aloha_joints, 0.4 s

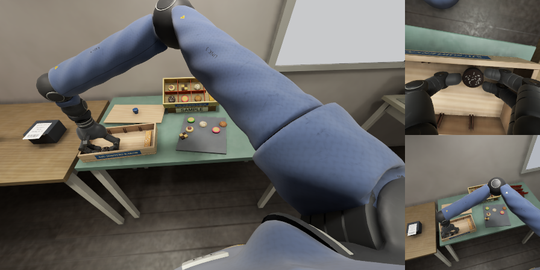R joints 103 -2 -116 83 -65 15 100, 768 192 15, 1 0 -100, 26 97 0, 41, tips 0 -33 159, 15 31 160, -15 31 160. Torso joints 635. Base. Camera 131 -35 631, 63 -29 -72, -42 -91 0
[1.801, -0.030, -2.020, 1.452, -1.143, 0.270, 1.754, 0.27, 0.000, -0.033, 0.159, 0.015, 0.031, 0.160, -0.015, 0.031, 0.160, 0.635, 0.000, 0.000, 0.000]

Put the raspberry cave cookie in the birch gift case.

[1.842, 0.009, -2.025, 1.515, -1.184, 0.293, 1.757, 0.27, 0.000, -0.032, 0.159, 0.015, 0.031, 0.160, -0.015, 0.031, 0.160, 0.635, 0.000, 0.000, 0.000]
